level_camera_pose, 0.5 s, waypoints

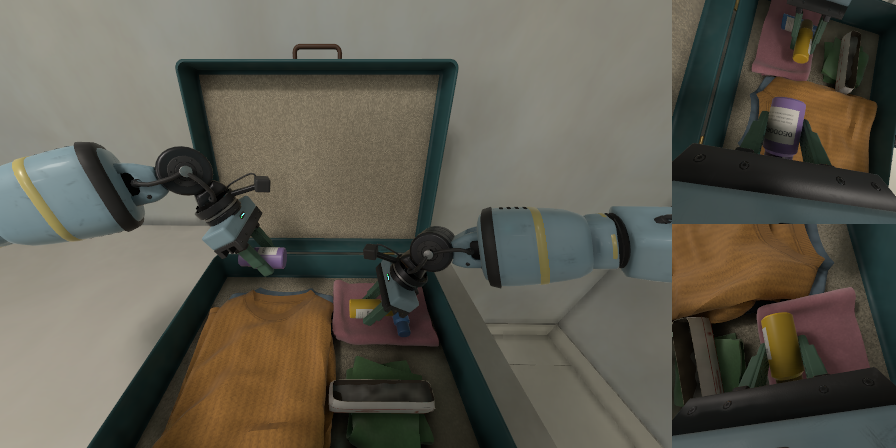R 72 441 304, -49 87 0, 0 1 100, 39. L -132 311 327, 47 88 0, -1 0 -100, 41. Base. Head 0 34. Camera 521, 0 57 83, 100 0 0
R518610326451587500500501600039 L467578332547588500499500400041 B500500500 E500500

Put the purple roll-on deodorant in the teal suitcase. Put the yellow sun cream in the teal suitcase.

R517613326451587500501500600034 L467578332547588500499500400036
